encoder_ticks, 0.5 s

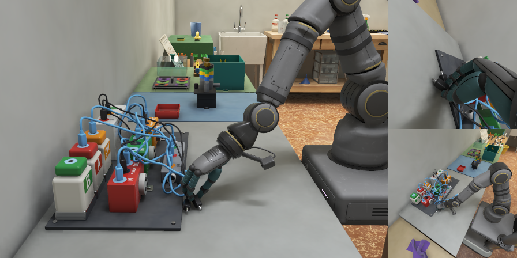R joints -2 20 22 131 19 -22 -40, 478 174 25, 33 -9 -94, 80 56 22, 9, tips 13 27 105, 18 50 105, 3 46 106. Torso joints 521. Base. Camera 476 863 415, 0 -94 -33, -100 0 0
2025,2270,2300,3536,2259,1792,1594,9,13,27,105,18,50,105,3,46,106,521,0,0,2048

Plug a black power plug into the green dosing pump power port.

1988,2184,2268,3540,2336,1859,1534,0,15,43,99,17,40,101,3,40,102,521,0,0,2048
